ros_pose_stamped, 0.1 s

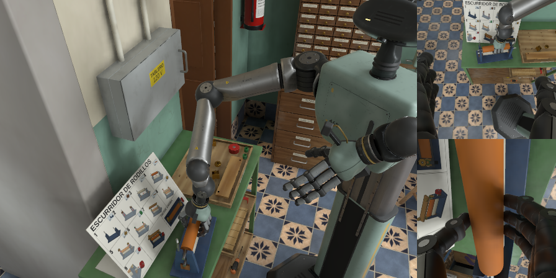R 551 -254 125, 16 -15 -98, -70 69 -21, 38, tips 0 -28 145, 23 28 146, 0 28 146, -23 28 147. L 415 90 621, 40 -62 -68, -85 -53 -2, 126, tips 0 76 145, 23 -74 147, 0 -74 147, -23 -74 147. Base. Camera 890 467 1195, -39 -67 -63, -85 53 -3
right_pose: {position: {x: 0.5506, y: -0.2543, z: 0.1250}, orientation: {x: -0.384, y: 0.917, z: -0.098, w: 0.045}}
right_gripper: {position: 0.0378}
right_thumb: {thumb_x: 0.0000, thumb_y: -0.0278, thumb_z: 0.1446}
right_index: {index_x: 0.0230, index_y: 0.0276, index_z: 0.1464}
right_middle: {middle_x: 0.0000, middle_y: 0.0277, middle_z: 0.1462}
right_ring: {ring_x: -0.0230, ring_y: 0.0277, ring_z: 0.1465}
left_pose: {position: {x: 0.4148, y: 0.0896, z: 0.6211}, orientation: {x: 0.800, y: -0.446, z: 0.356, w: 0.186}}
left_gripper: {position: 0.1261}
left_thumb: {thumb_x: 0.0000, thumb_y: 0.0758, thumb_z: 0.1449}
left_index: {index_x: 0.0230, index_y: -0.0741, index_z: 0.1465}
left_middle: {middle_x: 0.0000, middle_y: -0.0741, middle_z: 0.1465}
left_ring: {ring_x: -0.0230, ring_y: -0.0741, ring_z: 0.1465}
base: {forward: 0.0000, left: 0.0000, turn_left: 0.000}

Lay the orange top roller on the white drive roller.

right_pose: {position: {x: 0.5506, y: -0.2542, z: 0.1253}, orientation: {x: -0.384, y: 0.917, z: -0.098, w: 0.044}}
right_gripper: {position: 0.0374}
right_thumb: {thumb_x: 0.0000, thumb_y: -0.0289, thumb_z: 0.1446}
right_index: {index_x: 0.0230, index_y: 0.0286, index_z: 0.1464}
right_middle: {middle_x: 0.0000, middle_y: 0.0283, middle_z: 0.1468}
right_ring: {ring_x: -0.0230, ring_y: 0.0284, ring_z: 0.1471}
left_pose: {position: {x: 0.4146, y: 0.0898, z: 0.6212}, orientation: {x: 0.799, y: -0.446, z: 0.357, w: 0.186}}
